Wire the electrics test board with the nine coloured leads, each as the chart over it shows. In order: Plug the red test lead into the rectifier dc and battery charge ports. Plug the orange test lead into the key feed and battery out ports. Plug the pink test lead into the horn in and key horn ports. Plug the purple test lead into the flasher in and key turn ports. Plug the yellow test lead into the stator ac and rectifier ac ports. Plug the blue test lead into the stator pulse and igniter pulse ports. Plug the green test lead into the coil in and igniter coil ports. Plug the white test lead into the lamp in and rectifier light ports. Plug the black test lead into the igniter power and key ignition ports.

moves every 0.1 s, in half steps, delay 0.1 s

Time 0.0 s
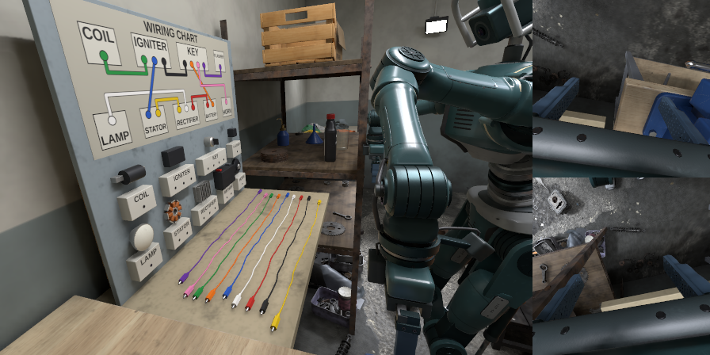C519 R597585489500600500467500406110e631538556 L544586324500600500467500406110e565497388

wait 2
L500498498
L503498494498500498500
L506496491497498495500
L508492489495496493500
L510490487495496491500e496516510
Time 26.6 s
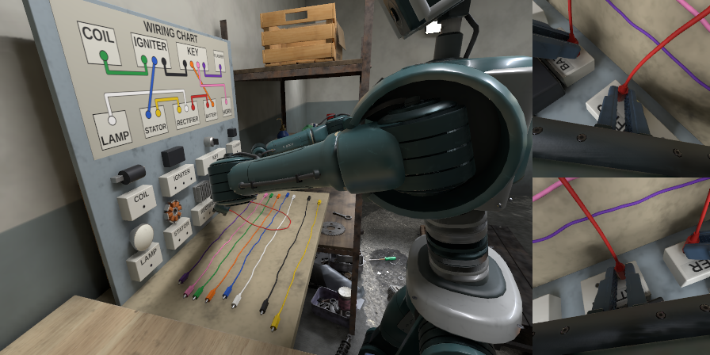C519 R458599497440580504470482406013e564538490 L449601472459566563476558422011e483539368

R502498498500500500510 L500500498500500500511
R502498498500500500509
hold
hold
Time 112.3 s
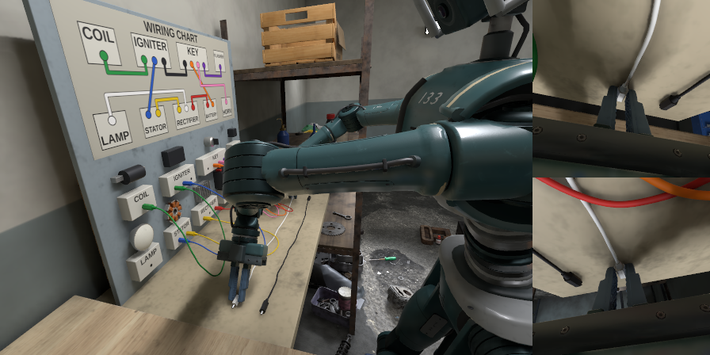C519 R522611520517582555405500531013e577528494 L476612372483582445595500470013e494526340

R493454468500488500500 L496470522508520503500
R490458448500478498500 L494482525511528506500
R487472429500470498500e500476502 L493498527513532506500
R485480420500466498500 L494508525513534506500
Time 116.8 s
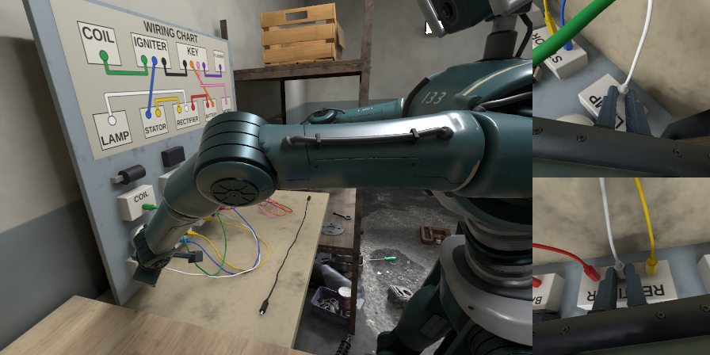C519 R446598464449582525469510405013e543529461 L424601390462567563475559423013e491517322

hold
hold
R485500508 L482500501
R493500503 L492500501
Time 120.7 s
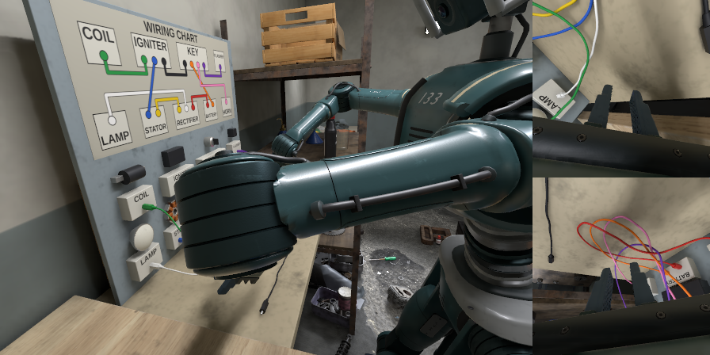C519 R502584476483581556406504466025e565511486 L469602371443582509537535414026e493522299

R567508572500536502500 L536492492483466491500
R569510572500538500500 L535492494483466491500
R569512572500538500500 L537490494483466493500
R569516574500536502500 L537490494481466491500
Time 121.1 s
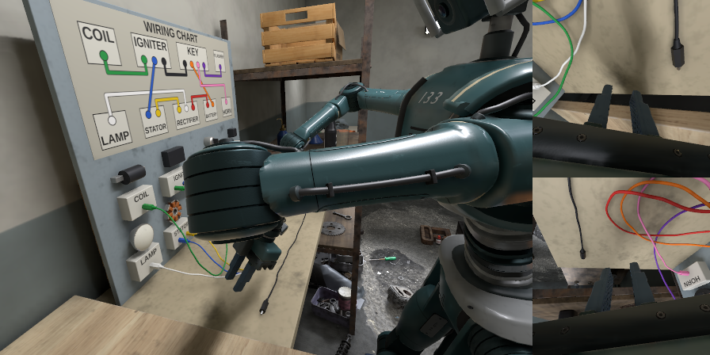C519 R517586491497581559400502492025e576512493 L477600369449585485559522423026e491522310

R567518574500536502500 L537490494481466491500e498502548
R567524572498536502500e550508518 L537492494483466491500e500504551
R566532570498536502500 L537496494483466493500e502496551
R553544557500530502500 L537510494485468493500
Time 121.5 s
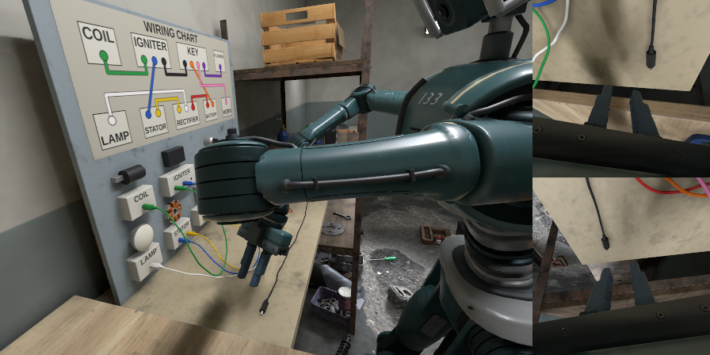C519 R533592509513582556402500522025e590514499 L486598368463584461580507440026e491522323

R536562540500518500500 L535528496487472494500
R517560521500508500500 L527538496489480494500
R507544507 L515536496494490497500
R502522500 L507524497498496500500
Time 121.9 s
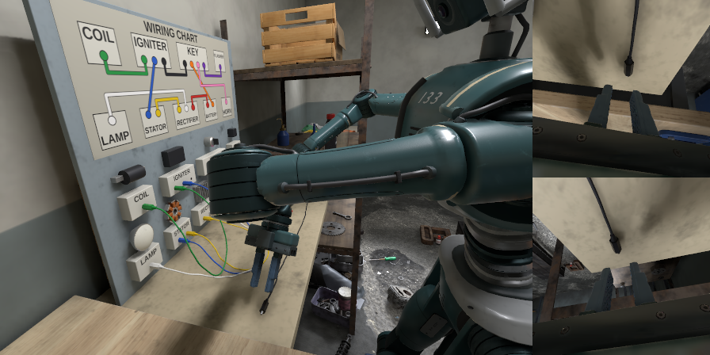C519 R538603515518582554405500531025e591519499 L491604367473582449588500453026e492528329

R500508500
L500502500
hold
hold
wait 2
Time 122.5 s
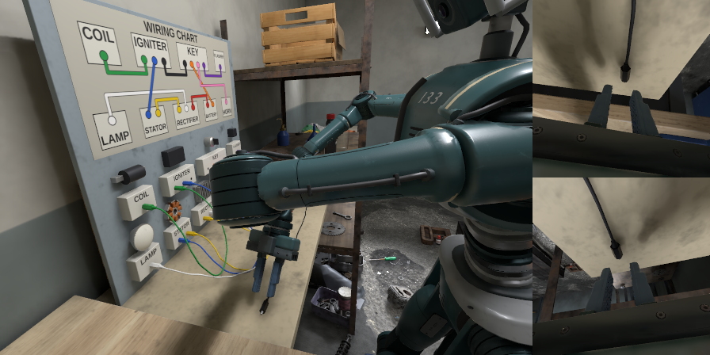C519 R538604515517582554405500530025e591520499 L492606367473582449588500453026e492529329

L498500502
hold
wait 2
R500504500 L500504500
R500510500 L500512500
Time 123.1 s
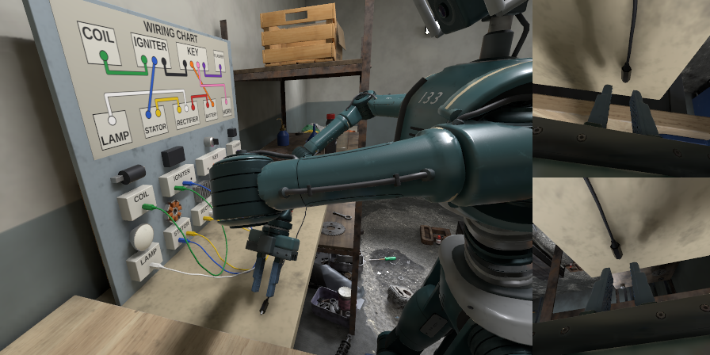C519 R538604515517582554405500530025e591520499 L491606367473582449588500453026e492529329

R500520500 L500520498
R502528500 L500524498
R502530500 L500526500
R502530500 L500526500
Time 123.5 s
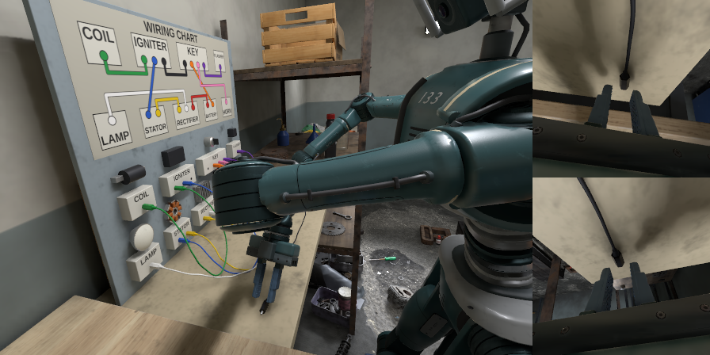C519 R538609515517582554405500531025e589521499 L491610367473581449588500453026e493531330

R500522500 L502522500
R500514500 L500514500
L500508500
R500502500
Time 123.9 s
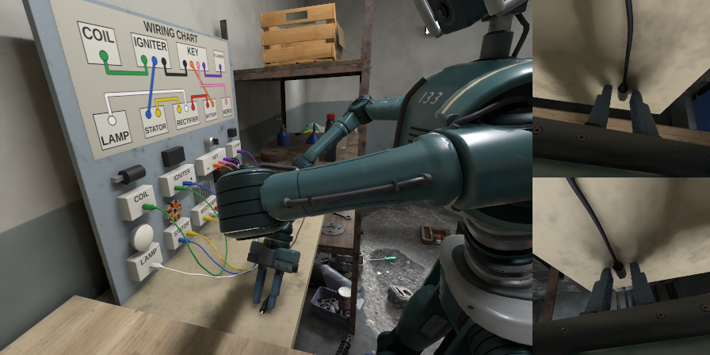C519 R538613515517582554405500531025e588524498 L492614367473581449588500453026e493534330

hold
R500500500500502500475 L500500500500500500474
hold
R500500500500500500500
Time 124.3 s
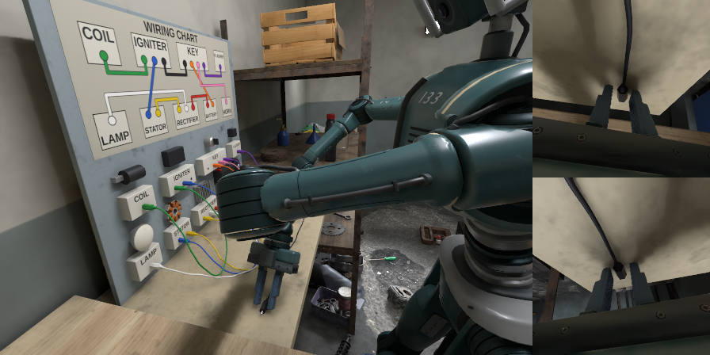C519 R538613515518582554405500531020e588524498 L492614367473581449588500453020e493534330

hold
hold
hold
R500488498 L500490500e496486497
R497474495500498500500 L499476504502502500500
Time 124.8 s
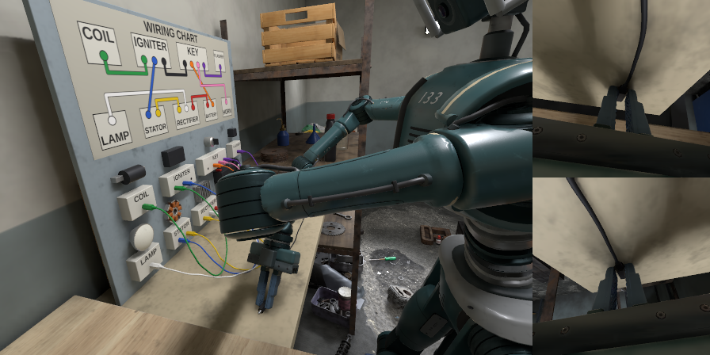C519 R538613515518582554405500531013e588524498 L492614367473581449588500453013e493534331

R484454485500492502500 L495458515502508500500
R470442475497484506500 L487448528504514501500
R453442466497474508500 L477450541506522503500
R444450460496466510500e498472500 L470458550510530504500e499482506
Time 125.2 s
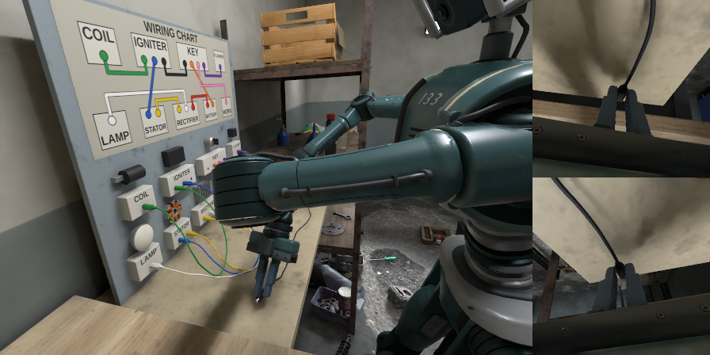C519 R535605512513583555403498525013e590520499 L490607370470582452586501448013e492529331

R440456458494462509500 L469462556510534504500e500464514
R438456455494462509500 L468462558510536504500
R438454455494462509500 L472462560509536506500
R438454457494462511500 L474462561512534504500
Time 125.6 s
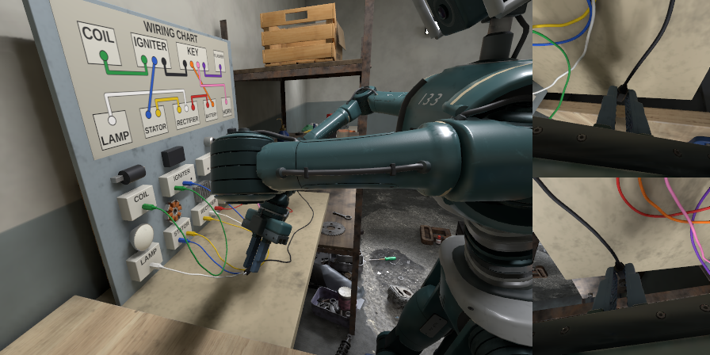C519 R523594503493585553400492499013e590515499 L484598381458584466571507430013e492522333

R438454457494462511500 L476460561512534504500
R440456458494462509500 L477460563512536504500
R438456457494462509500 L481460564512536504500
R440456460494464509500e491480494 L483458566511534506500e502472511
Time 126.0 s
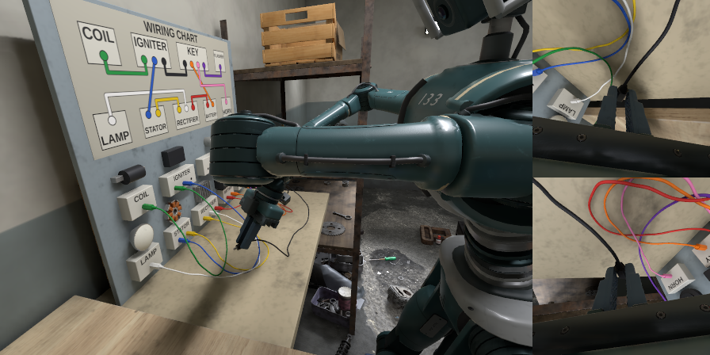C519 R508583492471585543406484469013e588511498 L478589396448585487548516414013e493516334

R440456460494464511500 L485456568509534506500
R440460460494462511500 L485456568510534504500
R438462459494462509500 L481458568512534504500
R436464459494462509500 L477460567512534504500
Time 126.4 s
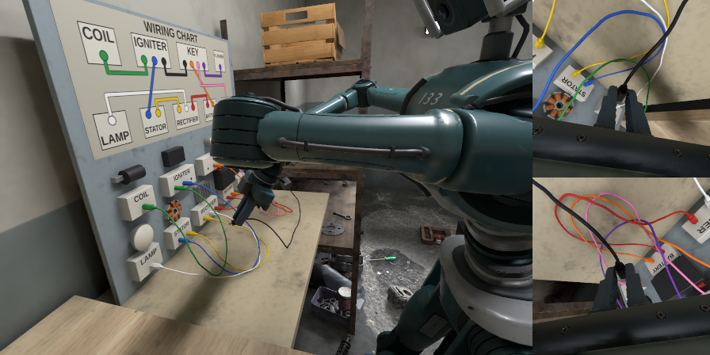C519 R497575485456584532418477448013e587509497 L475580409445583504527523407013e493512336

R434468461496462510500 L471460568512536504500
R435470461494462511500 L466460569512536504500e502492502
R434472459494462509500 L463462567512534504500e503492509
R434472461494462509500 L458462568512534504500e503498509
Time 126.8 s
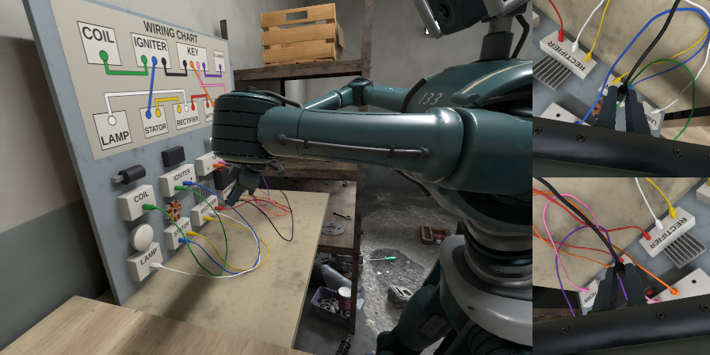C519 R483568476444582515437470428013e582508495 L469572423446581525502531405013e494510337

R432474460494462509500 L452464567512534504500e502508511
R429476464494464509500 L445468564512532504500e505510521
R421482475496470510500 L438476555510524504500
R420488491497478508500 L437486540506514503500
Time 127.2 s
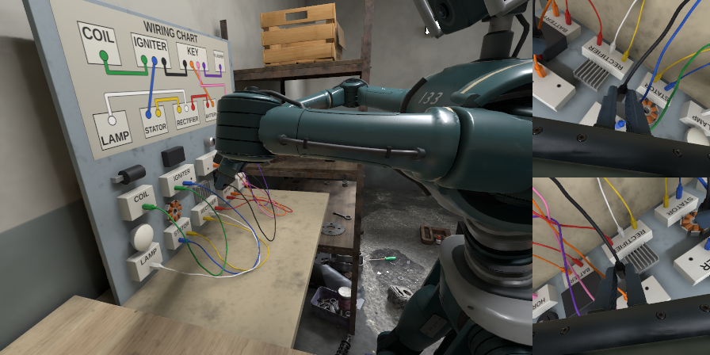C519 R466562467437577493463463415013e571510490 L457564439454576546476539411013e495512342

R439492502499488504500 L451494524
R463498506 L470500511
R483498503 L487500504
L496500501
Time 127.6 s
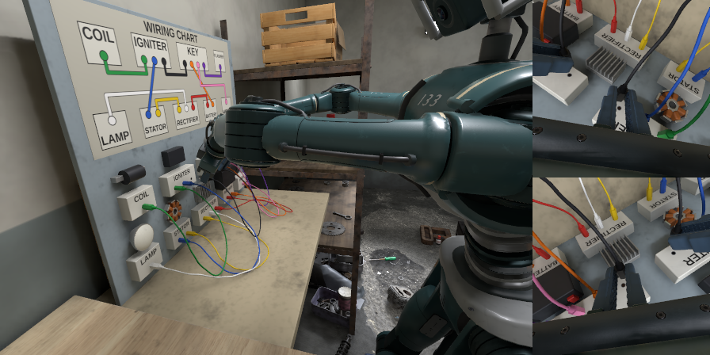C519 R455560467436576488471461413013e565513486 L448562444455575548472540413013e496514346

hold
hold
R497500508 L494500497
R491498515500498500500 L487498494
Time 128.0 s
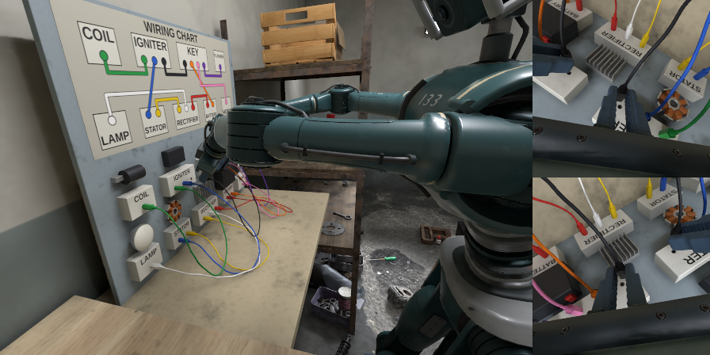C519 R455560467436576488471462412013e564513486 L448562444455575548472540413013e496515346

R488498514 L483498495
R486500510 L484500499
R487502508 L483500503
R485500508 L483500505
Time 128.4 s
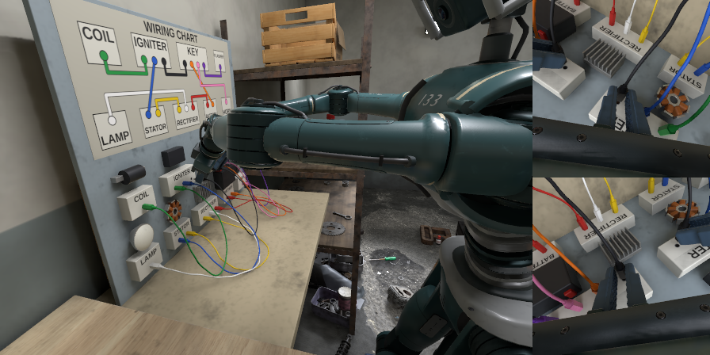C519 R452560470436576488472462412013e562514485 L445562443455575548472540413013e496515347

R478500509 L479500507
R474500510502502502500 L475500506502500502500
R472500512 L471500505
R469500515 L467500505
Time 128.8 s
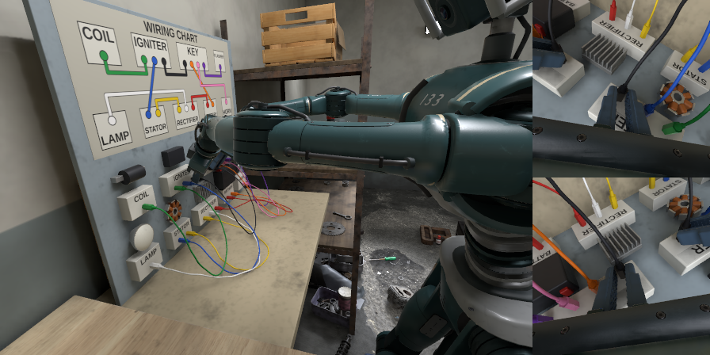C519 R450560471436576487471462412013e559515482 L442562444455575548472540413013e498517350

R471500514501502506500 L471502503501498504500
L473502504
hold
hold
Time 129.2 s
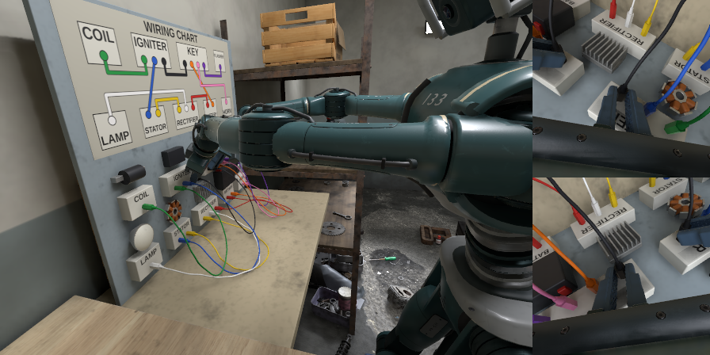C519 R449560471437576487472462412013e557516480 L441562444456575548472540413013e499518352

R484500510 L484500501
R493500505501504504500e507486507 L492500501502498502500
R500500502 L498500500
R502500500500502502500 L502500500e497492495
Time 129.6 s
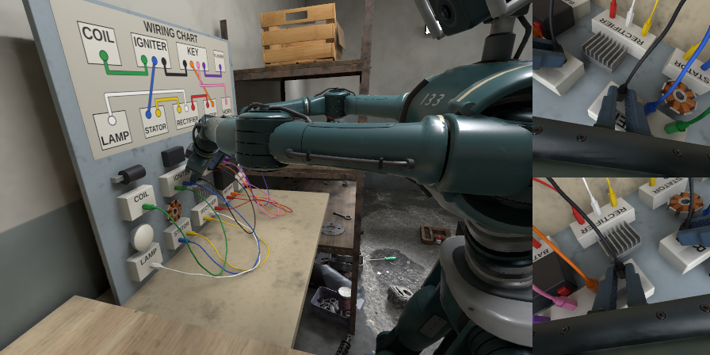C519 R449560471436576488471462412013e559514482 L441562444455575549472540413013e498517350

R502500500 Le498492498
R502500500500500500500
hold
hold
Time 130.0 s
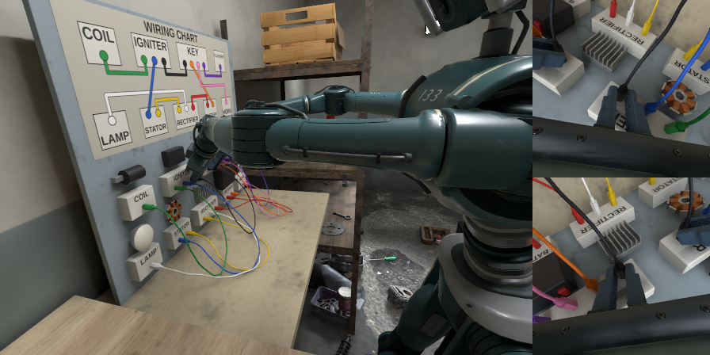C519 R449560471435575488471461412013e559513482 L441562444455575549472540413013e498516350

R502500500500500500510 L502500498500500500510
R504500501500500498509 L502500498500500500509
hold
hold
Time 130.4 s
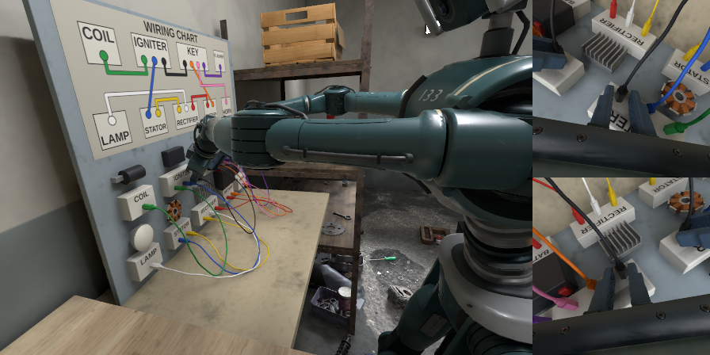C519 R449560471436576488471462412022e559513482 L441562444455575549472540413022e498516350

R500498500 L500498500
R506490501 L505490495
R518480501 L514480488
R542470501500500502503 L533470475500500500503
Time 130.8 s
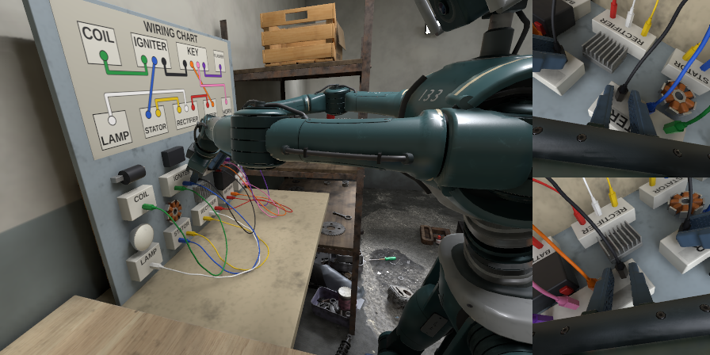C519 R450559471436576488471462412022e560512482 L441561444455575549472540413022e497516349

R567466497500500500515 L555466462500500500515
R591468491 L579468454
R604478483500498500506 L595478453500500500509e487464431
R611486480 L601488452e492466438
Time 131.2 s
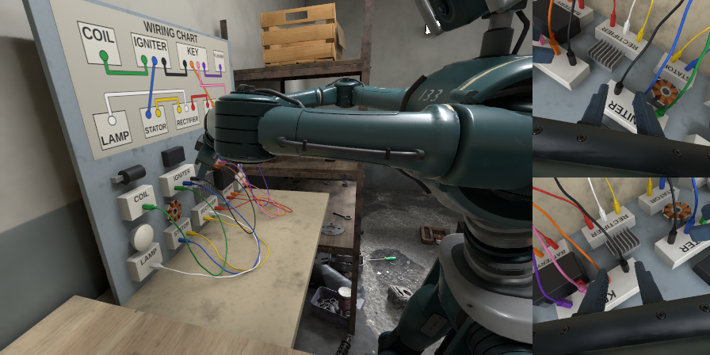C519 R463553471436576488471462412037e572507490 L452555437454574549472540413037e494510337

R611488480 L600492450e496470451
R602492482 L591494452498500498500
R588494484 L580496458
R565498488 L557500471
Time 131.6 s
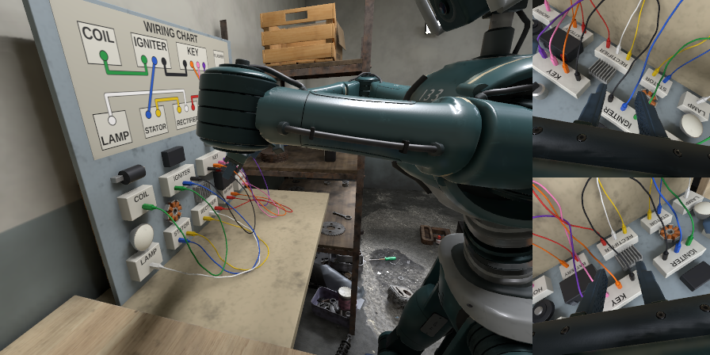C519 R485550467435575488472461412040e592505498 L473552427454574549472540413040e492504326

R539498494 L535500484
R516502499 L515500492
hold
hold
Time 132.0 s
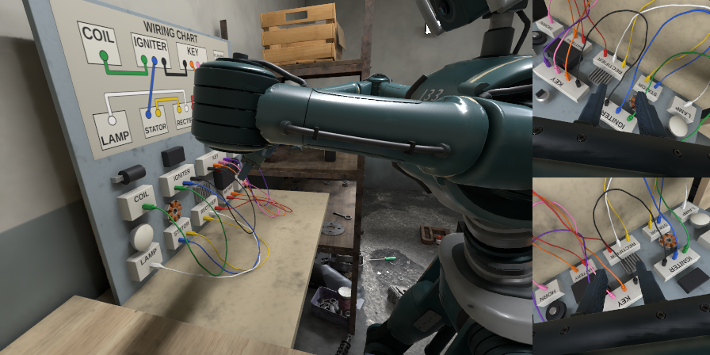C519 R495550465436575487472461412040e600506500 L482552422455575549472540413040e492503323

hold
B501500500
B510501505
B525502512
B539503519
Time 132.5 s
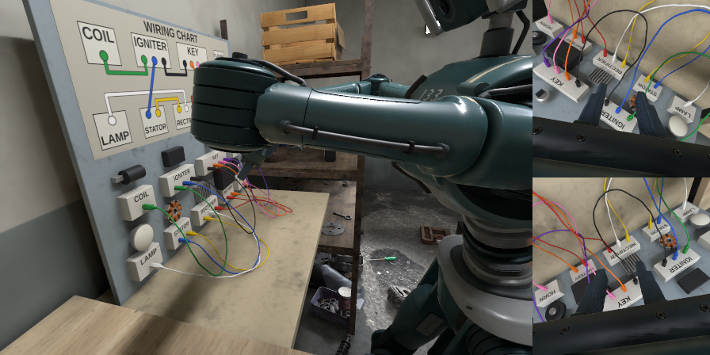C519 R493550465436575487473461412040e594506501 L480552422454575548473540412040e489503322

R492504501 B544503521
B538503519
B523502511
hold
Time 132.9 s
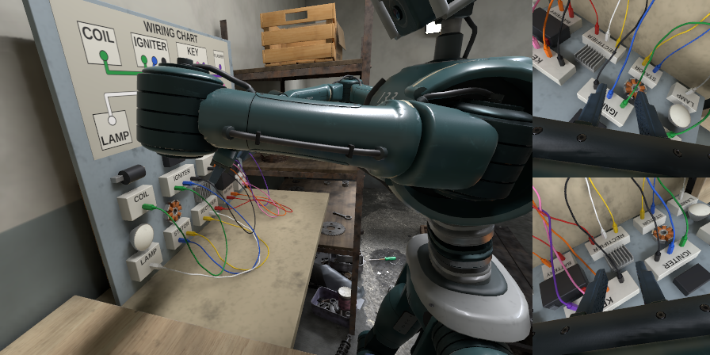C519 R470551463437576483477461411040e572506505 L459553420452575545478540411040e476503321

hold
hold
hold
hold
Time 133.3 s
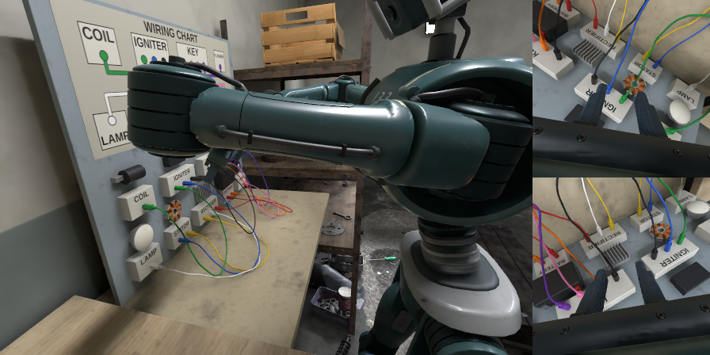C519 R470550463437576483478461411040e572506505 L460552420452575545478540411040e476503321

hold
hold
R501504508502504500500
R503512521504508499497
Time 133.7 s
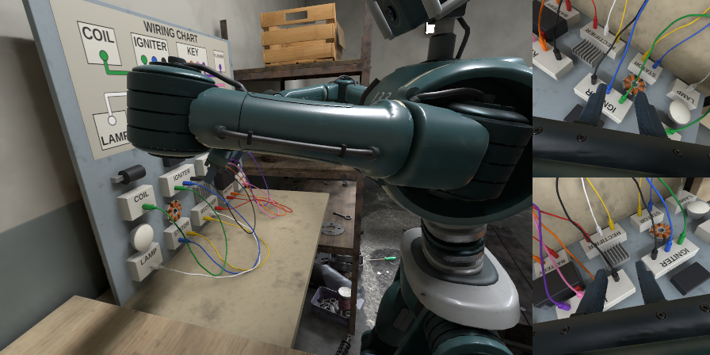C519 R470550463437576483477461411040e572506505 L459552420452575545478540411040e477503321

R507524542509514497500
R508534560515520496476
R511544579519526495500
R513550591521530493479
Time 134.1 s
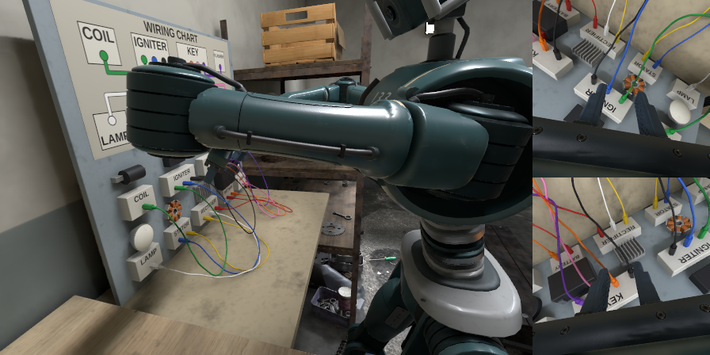C519 R471555471437577494468467411028e574508506 L459552420452575545478540411040e476503321

R516556598521532493500
R520560601521530495500e506510501
R524560599519522495500
R531558594517514495500
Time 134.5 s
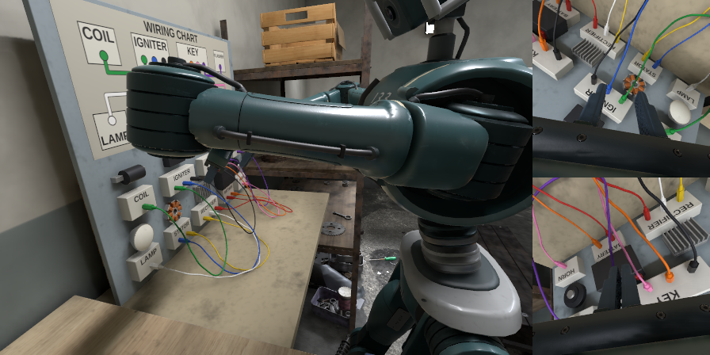C519 R475568494443579522446484417004e577511507 L459552420452575545478540411040e477503321

R542556590515502492500
R551554583511490492500
R558548578510480491500
R564548577510476491500
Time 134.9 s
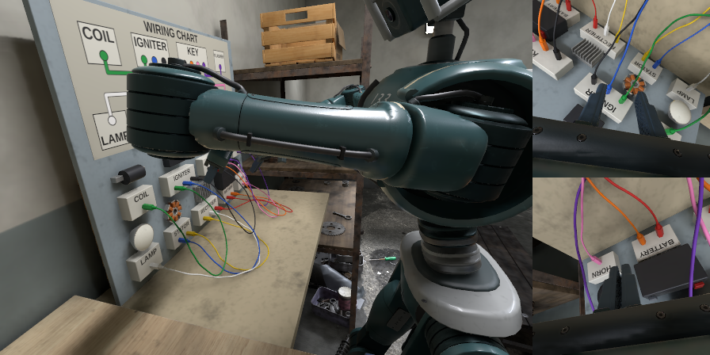C519 R484580513447579529447495415004e587516508 L459552420452575545478540411040e477503321

R562544577508472491500
R553544574508470491500
R496536558505476493500e476498500
R437528538503486494500e415490502
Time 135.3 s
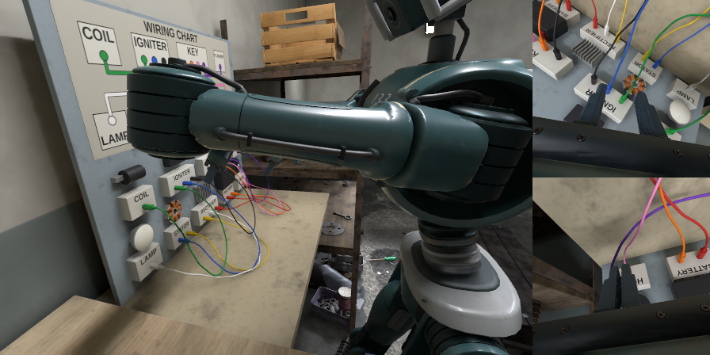C519 R495588527446581524463503407004e595518507 L459552420452575545478540411040e477503321

R406518519503492496500e391494498
R412512508502498498518e404502492
R435504501e431502491
R460502499
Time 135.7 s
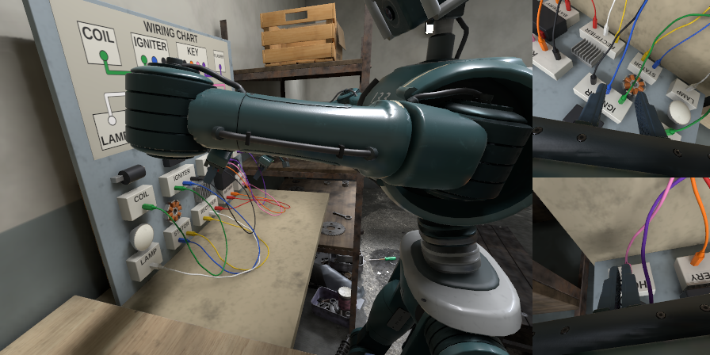C519 R480593533447582522469505405008e577517507 L459552420452575545478540411040e476503321

R480500499
hold
hold
hold
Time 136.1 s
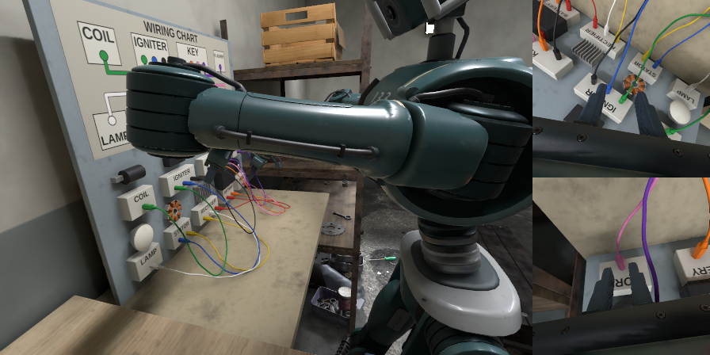C519 R475593533447582522469506405022e571517506 L459552420452575545478540411040e476503321

R500500500
hold
R502500500
hold
hold
R500500500
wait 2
R498504502
R493508503
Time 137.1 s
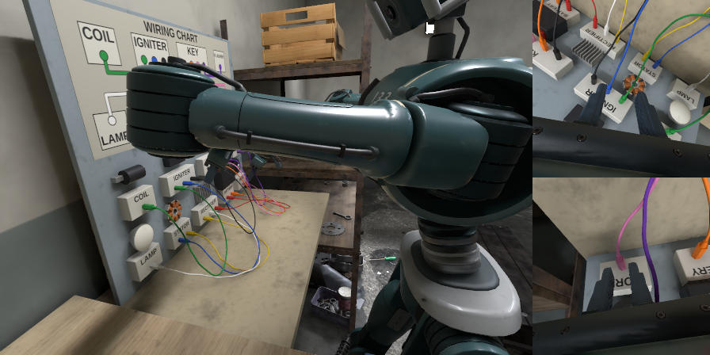C519 R475593533447582522469506405022e571517506 L459552420452575545478540411040e476503321

R487512506
R482518509
R480522509
R481522507
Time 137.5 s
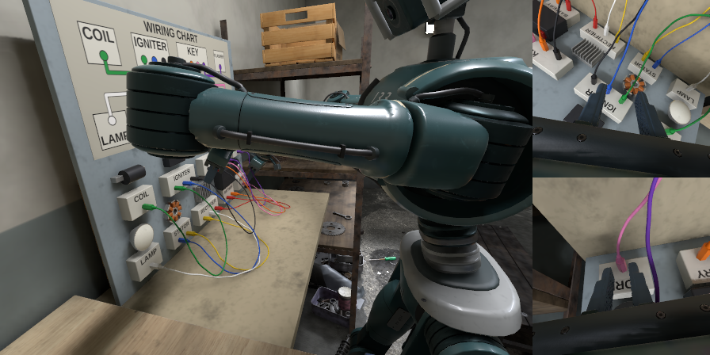C519 R473595534447582522469506405022e568519505 L459552420452575545478540411040e476503321

R487516506
R493512505
hold
hold
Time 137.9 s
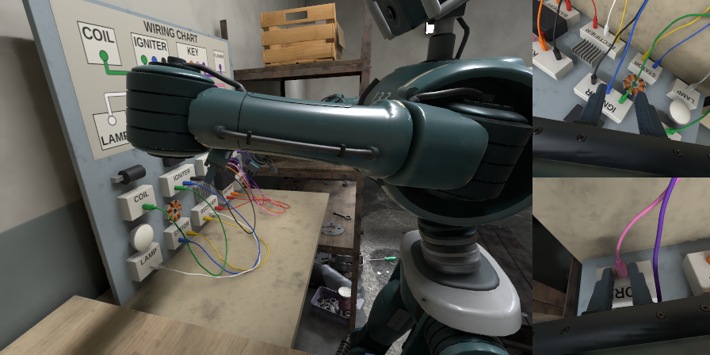C519 R470599536447582522469506405022e564521504 L459552420452575545478540411040e476503321

R500500500
R500500500498500500478
hold
R500500500500500500500
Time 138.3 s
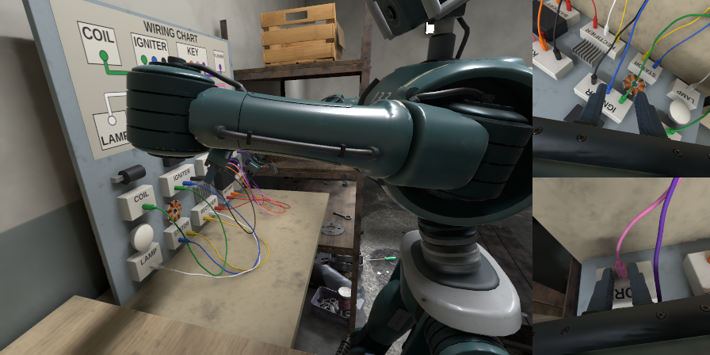C519 R470599536447582522469505405013e564522504 L459552420452575545478540411040e476503321

hold
hold
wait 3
R493498503500500502500
R487496504
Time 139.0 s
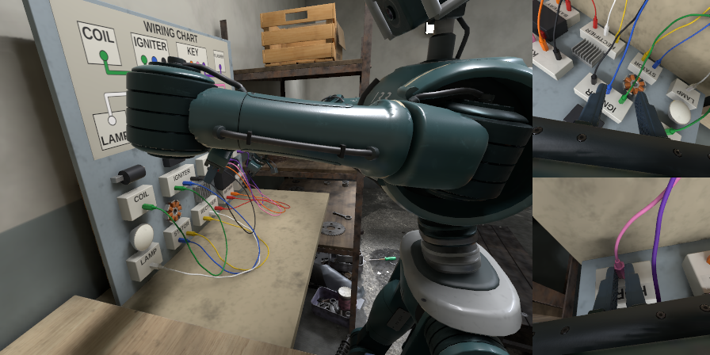C519 R470599536447582522469505405011e564522504 L459552420452575545478540411040e476503321

R483494505501500504500
R477494506503500507500
hold
hold
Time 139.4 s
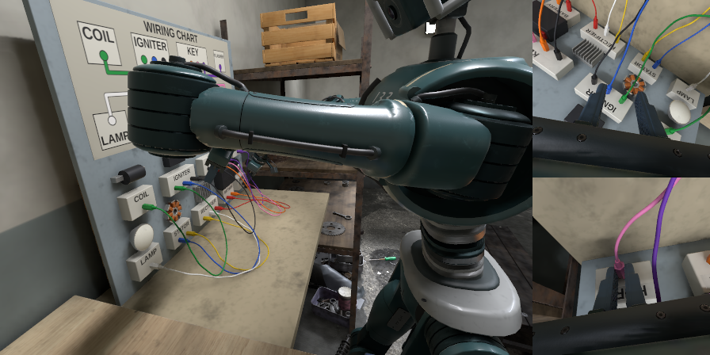C519 R470599536447582521469505405011e563522503 L460552419452575546478540411040e477503321

hold
R487496504501500504500
R495498503502500502500
R500500500
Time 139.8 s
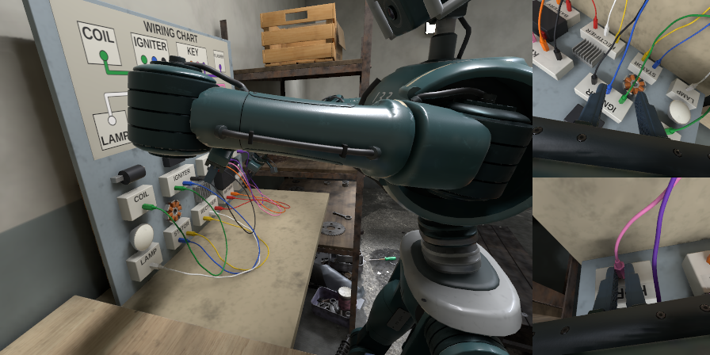C519 R470599536447582521469505405011e563522503 L459552420452575545478540411040e477503321

R504500499
hold
hold
hold
R504500499500500500511 L503498496
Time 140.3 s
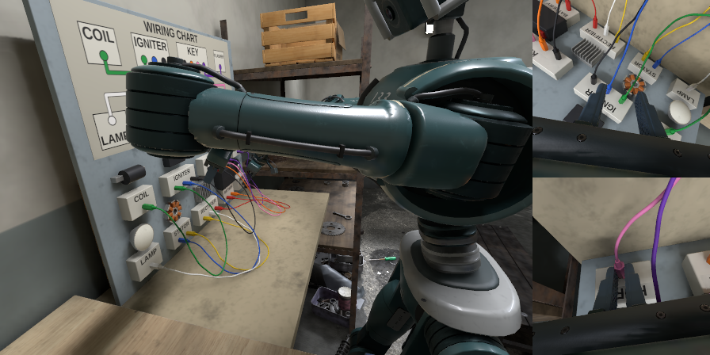C519 R470599536446581522469505405011e564521504 L459552420452575545478540411040e476503321

L507496493
R513496496 L514492488
R524490492 L519490483
R547482483 L524486478
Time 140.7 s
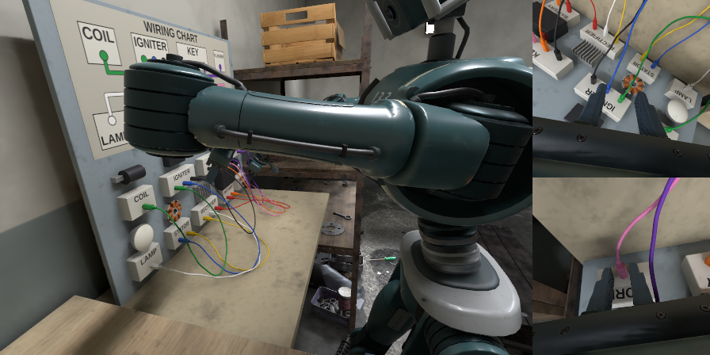C519 R473598535446581522469505405022e567520505 L462551417452575545478540411040e477502319

R569472475500500500515 L531482471
R588466470e599476514 L538478466e505494485
R597462467500500500509 L538476464e507480469
R599462464500496500500 L536478465e509474469
